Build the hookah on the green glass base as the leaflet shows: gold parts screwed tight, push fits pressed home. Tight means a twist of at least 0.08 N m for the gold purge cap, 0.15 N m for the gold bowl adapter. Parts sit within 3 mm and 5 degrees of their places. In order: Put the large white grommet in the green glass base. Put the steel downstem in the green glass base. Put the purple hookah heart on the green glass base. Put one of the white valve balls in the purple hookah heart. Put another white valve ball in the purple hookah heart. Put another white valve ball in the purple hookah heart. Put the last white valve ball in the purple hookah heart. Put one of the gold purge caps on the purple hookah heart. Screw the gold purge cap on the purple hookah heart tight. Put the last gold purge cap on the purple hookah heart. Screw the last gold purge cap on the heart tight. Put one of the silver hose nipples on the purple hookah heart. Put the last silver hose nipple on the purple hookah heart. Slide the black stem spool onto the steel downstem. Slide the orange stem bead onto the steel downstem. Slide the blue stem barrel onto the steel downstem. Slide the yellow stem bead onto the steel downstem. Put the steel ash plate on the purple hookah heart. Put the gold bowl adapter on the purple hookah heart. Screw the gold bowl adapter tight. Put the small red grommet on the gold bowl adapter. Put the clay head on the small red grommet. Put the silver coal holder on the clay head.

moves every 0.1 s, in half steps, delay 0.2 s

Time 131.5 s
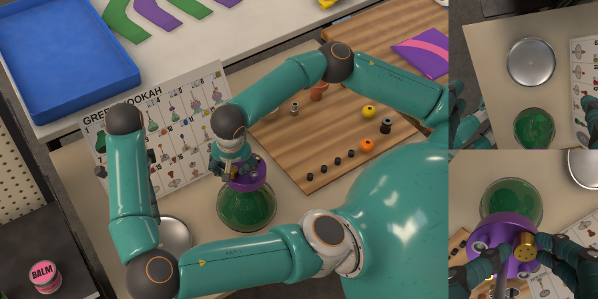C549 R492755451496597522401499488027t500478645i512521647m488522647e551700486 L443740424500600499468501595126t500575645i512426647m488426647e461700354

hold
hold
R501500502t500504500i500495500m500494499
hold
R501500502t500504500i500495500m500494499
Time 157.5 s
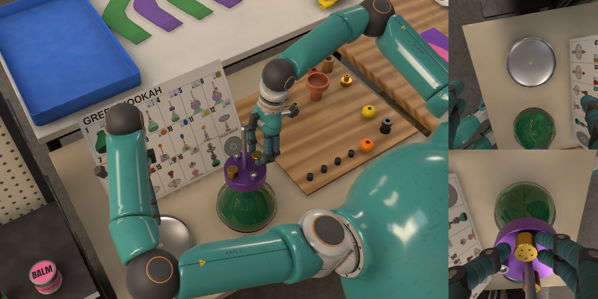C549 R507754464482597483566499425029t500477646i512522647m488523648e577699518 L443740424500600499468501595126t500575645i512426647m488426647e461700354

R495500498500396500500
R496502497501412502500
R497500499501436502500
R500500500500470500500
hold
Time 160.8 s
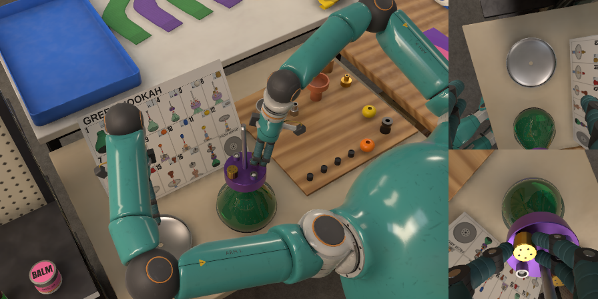C549 R507755463477597496514499401024t500479646i512519647m488521647e577691514 L443740424500600499468501595126t500575645i512426647m488426647e461700354

R497500502500390500500i500501499
R495500503500388500500
R494500501502386499500
R495500498500386500500i500501500
R496502497500402500500
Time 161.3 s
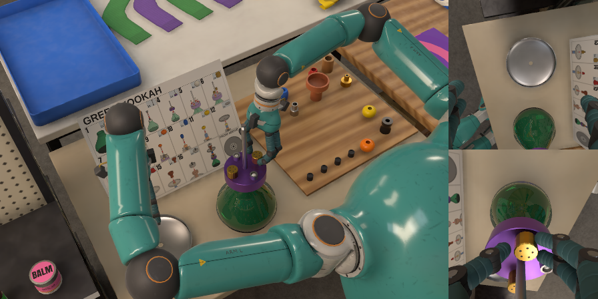C549 R506754464491597478591500460028t500477646i512521647m488522647e574703517 L443740424500600499468501595126t500575645i512426647m488426647e461700354

R497502499500424500500t500500499
R497500499500456500500
hold
hold
hold
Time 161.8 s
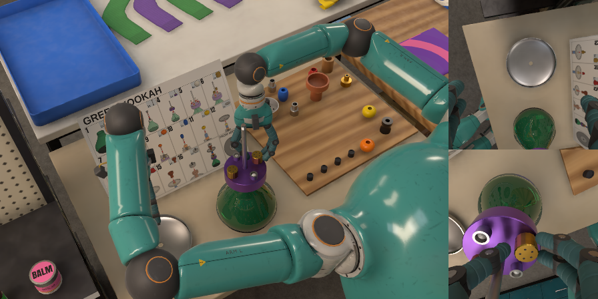C549 R505755463504597476599500515028t500477645i512522647m488522647e568707514 L443740424500600499468501595126t500575645i512426647m488426647e461700354

R502500499t500504500i500495500m500494499
hold
R503500501501500502500t500504501i500495500m500494500
R503500501501506502500t500504500i500498500m500500499
R503500501500532500500t500501500m500499500e515488510
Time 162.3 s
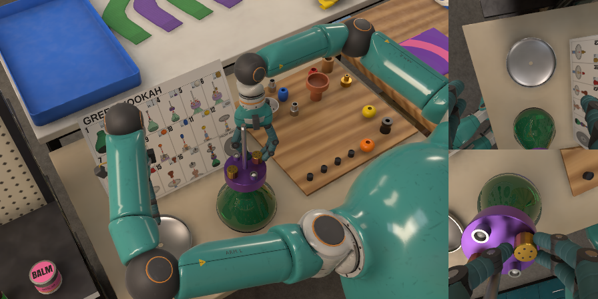C549 R506755463503597476599500515021t500480645i512518647m488519647e568707514 L443740424500600499468501595126t500575645i512426647m488426647e461700354

R503500501500562500500t500504498i500497499m500496499
R504500500500588500500t500507497i500494498m500493498
R504500500500602500500t500506497i500495498m500494498
R504500500498608501500t500507498
R506500499498612501500t500508497i500494498m500494498
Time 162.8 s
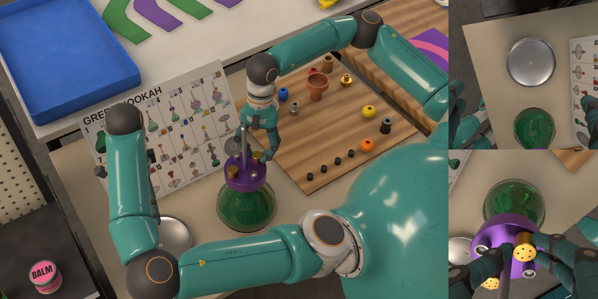C549 R506755463489597479590500456019t500482645i512517646m488518647e574702518 L443740424500600499468501595126t500575645i512426647m488426647e461700354

R505500497500612500500t500509497m500493498
R504500495499612498500e502446476
R503500496498600501500
R503500496500582500500
R502498499500552500500
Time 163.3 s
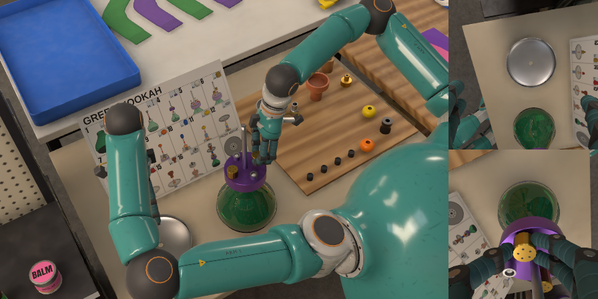C549 R507755463476597497510500401019t500482645i512517646m488518646e577690514 L443740424500600499468501595126t500575645i512426647m488426647e461700354

R500498500500522500500
hold
Rt500508498
Rt500506498i500496499m500495498
hold
Rt500504498i500497499m500497499
Rt500501500i500499500m500499500
R501498502500490500500t500499500i500501500m500501500
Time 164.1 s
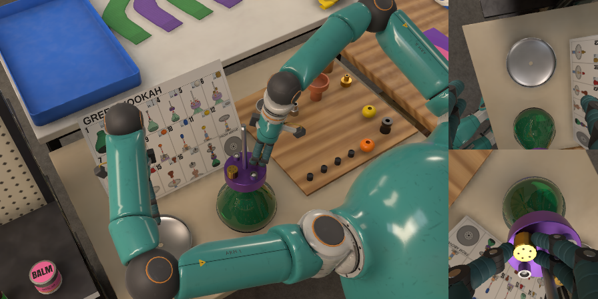C549 R507755463476597503487500401019t500481645i512517646m488518647e576687511 L443740424500600499468501595126t500575645i512426647m488426647e461700354

R501500502500462500500t500498500i500502500m500502500
R499502503500432500500t500497500i500503500m500503500
R497502504499410498500
R496500505499396498500t500498500
R495500503500390500500i500501500
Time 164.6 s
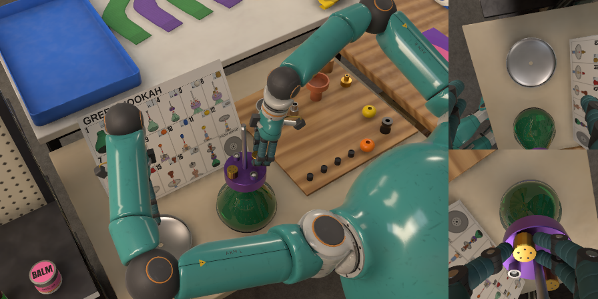C549 R507755463479597490541499409026t500478646i512520647m488521647e577693516 L443740424500600499468501595126t500575645i512426647m488426647e461700354

R495500503501388502500i500501500e487536505
R496500500500388500500
R495500498500390500500
R495502498500402500500
R497500499500422500500
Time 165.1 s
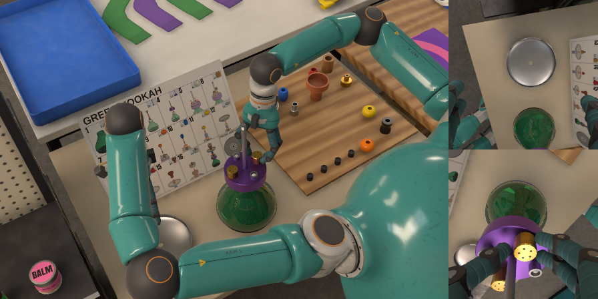C549 R506755463495597476598500478028t500477646i512521647m488522647e572704517 L443740424500600499468501595126t500575645i512426647m488426647e461700354

R499500498501456502500
R500500500501484502500
hold
R500500500500500500500
Rt500504500i500496500m500496500
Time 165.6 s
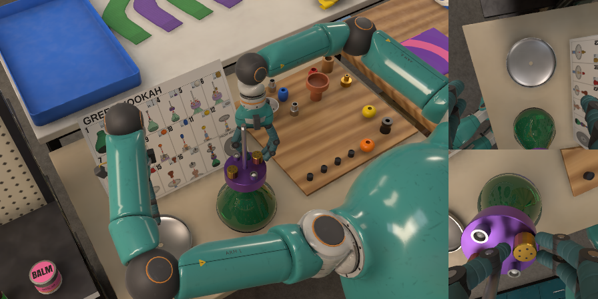C549 R506755463503597476599501515028t500477646i512521647m488522647e569706514 L443740424500600499468501595126t500575645i512426647m488426647e461700354

Rt500505500i500494500m500494500
Rt500505500
R498500501499500498500t500501500i500494500m500499500
R498500501499502498500t500503499i500497499m500497499
R500502500500528500500t500507498i500496498m500494498
R503502501500560500500t500507497
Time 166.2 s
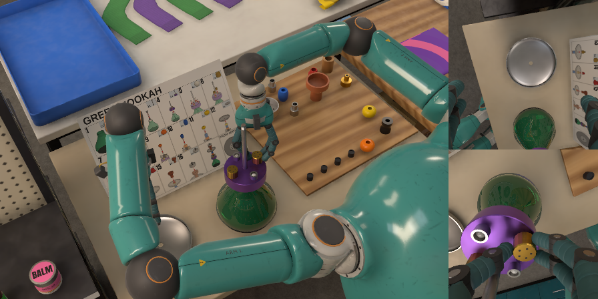C549 R506755463504597476599500515021t500480646i512517648m488519648e568707514 L443740424500600499468501595126t500575645i512426647m488426647e461700354

R503500501500586500500t500506498i500496498
R504500500500602500500m500494498
R504500500500608500500t500506498i500495498m500493497
R505500497500610500500t500507497i500494498m500492497
R505500497500612500500t500508497e514448488
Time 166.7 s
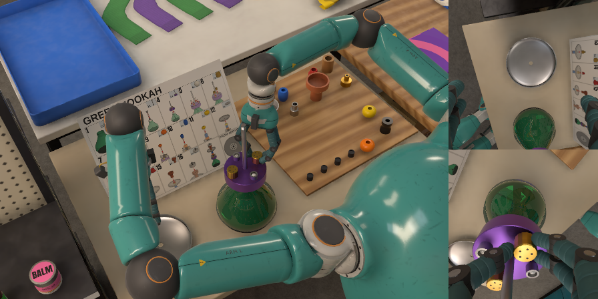C549 R506755463486597480580499440019t500482645i512517646m488518647e576700518 L443740424500600499468501595126t500575645i512426647m488426647e461700354

R503500498498612501500
R503500496498600501500
R501500497500584500500
R501500497500556500500
R500500500500526500500
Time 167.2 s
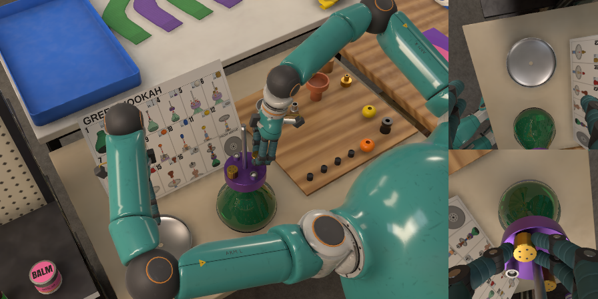C549 R507755463476597498505499400019t500482645i512517646m488518647e577688513 L443740424500600499468501595126t500575645i512426647m488426647e461700354

Rt500505498i500496499m500495498
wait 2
R500498500t500502499i500498499m500497499
Rt500500501i500500499m500500501
R498498501500480500500t500499500i500502500m500501500
R499500503500450500500t500497500i500503500m500503500
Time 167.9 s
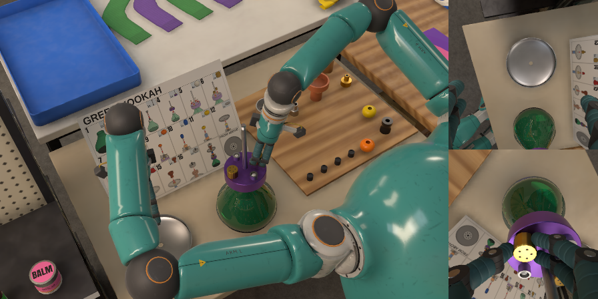C549 R507755463476597502489499401021t500481646i512518646m488519647e576687512 L443740424500600499468501595126t500575645i512426647m488426647e461700354

R497502504500422500500
R496502505500402500500i500502500
R496500505499392498500t500499500i500502500
R497500502500388500500
R496500500500388500500t500499500
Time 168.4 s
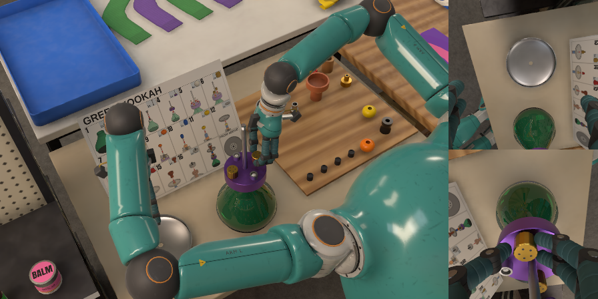C549 R507755463481597485557499418027t500478645i512521646m488522647e577697518 L443740424500600499468501595126t500575645i512426647m488426647e461700354

R494500501500388500500
R494502501500394500500
R495502498500408500500
R496500497501436502500
R500500500501468502500
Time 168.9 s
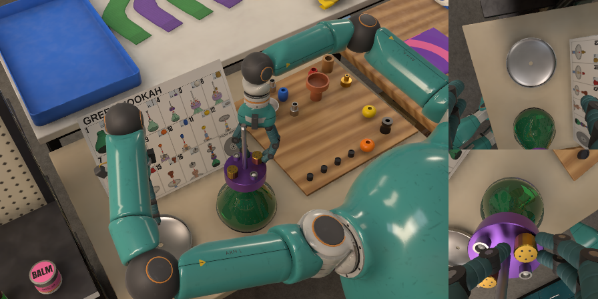C549 R506755463501597475600499501028t500477645i512522646m488522647e569707515 L443740424500600499468501595126t500575645i512426647m488426647e461700354

hold
R500500500
R499500498500500500500
hold
R500500500
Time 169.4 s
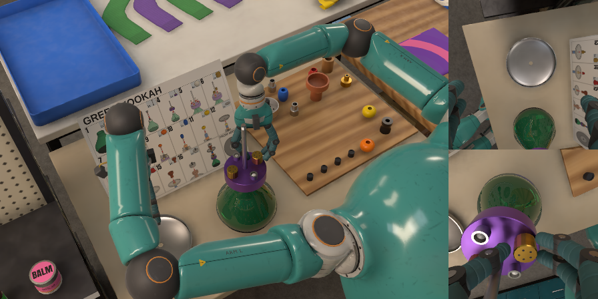C549 R506755463504597476599500516028t500477645i512522646m488522647e568708514 L443740424500600499468501595126t500575645i512426647m488426647e461700354

Rt500505500i500496500m500494500
hold
R502498499t500505500i500496500m500494500
Rt500505500i500496500m500500499
R502500499500512500500t500500499i500496500m500500499
R502500499500540500500t500502499i500499500m500497499
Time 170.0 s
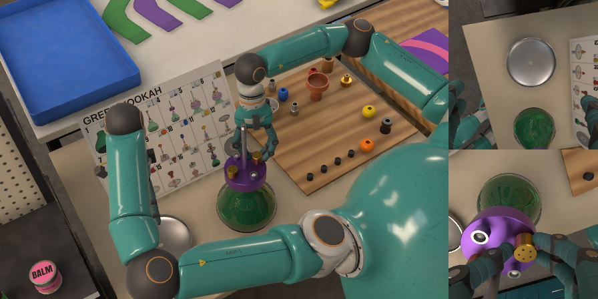C549 R506755463504597476599500516021t500481646i512518646m488519648e568707514 L443740424500600499468501595126t500575645i512426647m488426647e461700354

R503500501500570500500t500505498i500498499m500493498
R504500500500594500500t500508497i500497498m500492498
R504500500500606500500t500508498i500496499
R504500500500610500500i500496499
R505500497500612500500t500509497i500495498m500493498
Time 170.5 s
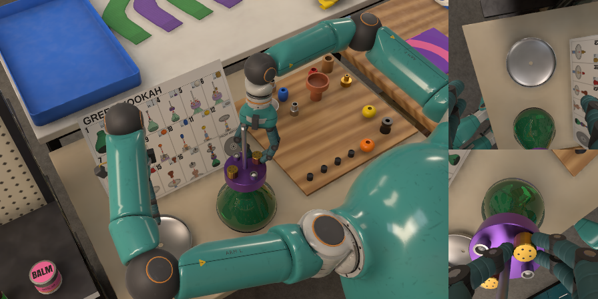C549 R506755463490597478591500459019t500482645i512517646m488518647e575703518 L443740424500600499468501595126t500575645i512426647m488426647e461700354

R505500497500612500500i500494498m500492498e510448485
R503500496498608501500
R503500496498594501500
R501500497500574500500
R501500497499544498500
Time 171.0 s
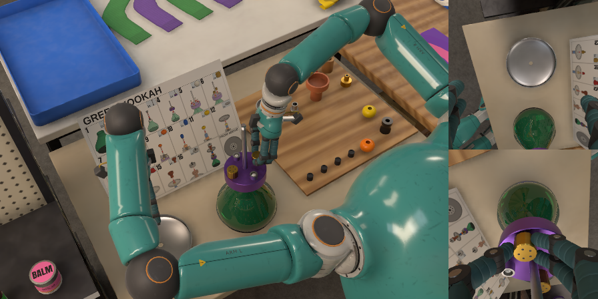C549 R507755463476597496514499401018t500482646i512517646m488518647e577691514 L443740424500600499468501595126t500575645i512426647m488426647e461700354

hold
R500500500500502500500
hold
Rt500507498i500496499m500494498
R500498500t500502499i500499499m500498499
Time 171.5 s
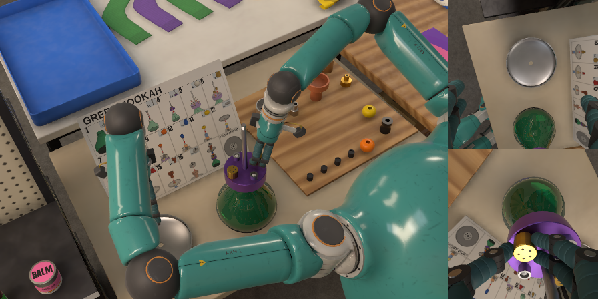C549 R507755463476597502487499401018t500482646i512517646m488518647e576689512 L443740424500600499468501595126t500575645i512426647m488426647e461700354

R500498500500496500500t500499500i500501500m500501500
R499498503500468500500t500498500i500502500m500502500
R499500503500438500500t500497500i500503500m500503500
R497502504500412500500t500497500i500503500m500503500
R496502505500398500500i500502500
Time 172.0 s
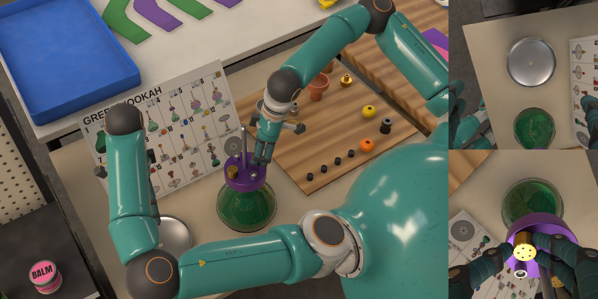C549 R507755463477597495519499402024t500479646i512519646m488521647e577692515 L443740424500600499468501595126t500575645i512426647m488426647e461700354

R496500505500390500500m500502500
R495500503500388500500i500501500
R496502500500386500500m500500499
R496502500500386500500
R495500498500400500500
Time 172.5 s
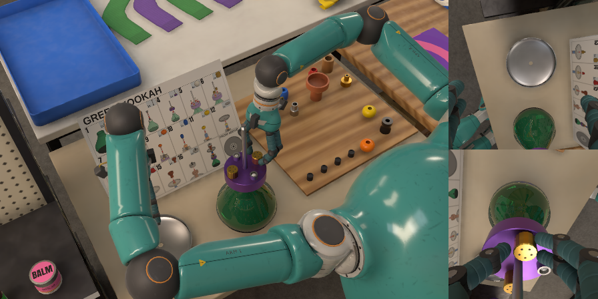C549 R506755463492597477594499466028t500477646i512521646m488522647e574704518 L443740424500600499468501595126t500575645i512426647m488426647e461700354

R495500498500418500500
R497500499501450502500
R500500500501480502500
hold
hold
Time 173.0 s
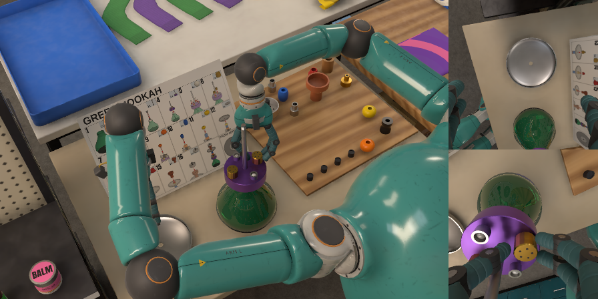C549 R506755463504597476599500516028t500477646i512522646m488522646e568708514 L443740424500600499468501595126t500575645i512426647m488426647e461700354

Rt500503499i500498500m500498500
R500500500502502499500t500506499i500496500m500496500
Rt500505500
R502500499500506500500t500504500i500496500m500496500
R502502499500532500500t500499500i500496500m500501500
R503502501500562500500t500502499i500499500m500499500
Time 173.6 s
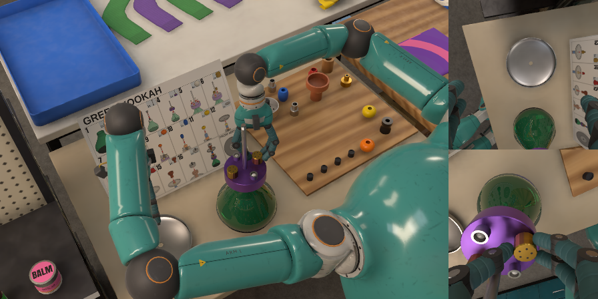C549 R506755463503597476599500511021t500481646i512518646m488520647e568708514 L443740424500600499468501595126t500575645i512426647m488426647e461700354

R504500500500588500500t500506498i500498499m500497499
R506500499500606500500t500508498i500498499m500495499
R506500499500614500500t500506498m500496499
R505500497498612501500t500506498i500497499m500496499
R504500495498612501500t500507498i500496499m500495499
